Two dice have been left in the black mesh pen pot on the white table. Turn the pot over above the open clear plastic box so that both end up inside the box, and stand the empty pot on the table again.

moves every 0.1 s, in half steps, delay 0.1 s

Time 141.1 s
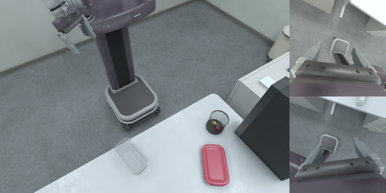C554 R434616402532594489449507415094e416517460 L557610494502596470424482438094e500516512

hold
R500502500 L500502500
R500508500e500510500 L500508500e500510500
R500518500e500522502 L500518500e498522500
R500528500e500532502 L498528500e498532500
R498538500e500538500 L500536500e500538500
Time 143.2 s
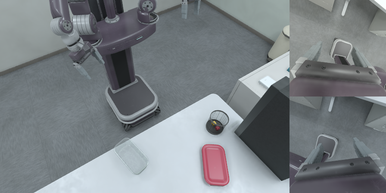C554 R434656402532594489449507415094e416555459 L557650494502596470424482438094e502554512

R500542500e500542500 L500540500e500542500
R500540500e500542502 L500538502e498542500
R500538500e500542502 L500540502e498542500
R500540500e500542502 L500542500e500542500
R500542502e500542500 L500540500e500542500
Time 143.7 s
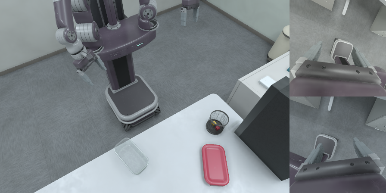C554 R434667402532594489449507415094e416566459 L557661494502596470424482438094e502565512

R500542500e500542500 L500540500e500542500
R498536500e499542504 L498536500e496542499
R498528500e500540510 L498530500e492542501
R500520500e501530508 L500520500e494530501
Le498514500
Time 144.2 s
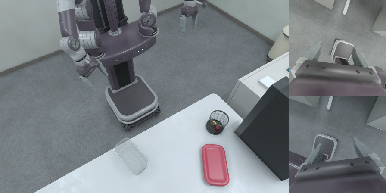C554 R434676402532594489448507415094e416576461 L557670494502596470424482438094e500575512

R500502500 L500502500
hold
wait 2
R516502499498500498500
R535502496497502495500
R566502493493504493500
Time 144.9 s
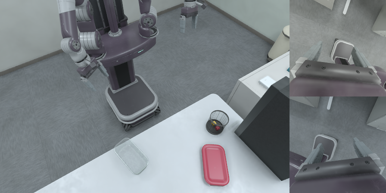C554 R436676401533594488448507415094e416577460 L557670494502596470424482438094e500576512

R593500487490506488500
R610500484488506486500
R615502481486506486500
R615502481487508484500
R615502481487508484500
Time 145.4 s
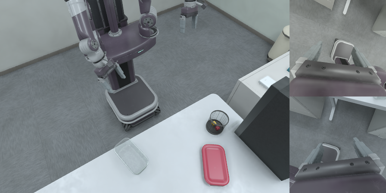C554 R462678397540589477444504417094e421578455 L557670494502596470424482438094e500576512

R615502479487506484500
R615502477487506484500
R614502474487508484500
R614504472487508484500
R614504472487506484500
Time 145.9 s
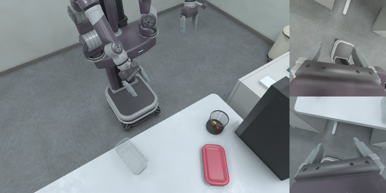C554 R492680390548580464439501421094e432586447 L557670494502596470424482438094e500576512

R612506472485506483500
R610508470485508483500
R609508469485508481500
R609508467485506481500
R607510465485506483500
